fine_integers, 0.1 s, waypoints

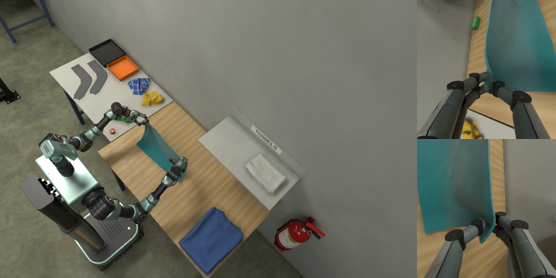R 646 -208 196, 65 34 -68, 72 1 69, 0, tips 0 -4 146, 12 6 147, -12 6 147. L 652 191 207, 56 -54 -63, -75 -1 -67, 0, tips 0 8 146, 12 -2 146, -12 0 146. Base. Camera 58 -807 1944, 41 30 -86, 71 -69 10
64639,-20846,19566,17246,19934,10656,0,0,-393,14610,1151,631,14744,-1151,569,14710,65241,19059,20746,-17152,21326,-13021,0,0,778,14575,1152,-210,14638,-1152,-19,14637,0,0,0

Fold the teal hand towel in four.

61672,-20879,22812,17407,20000,10475,0,0,3109,12043,1152,-2221,12990,-1151,-2178,13035,62158,18964,24626,-17692,21846,-12708,0,0,-2553,12220,1152,2291,13091,-1152,2478,13005,34,-14,0
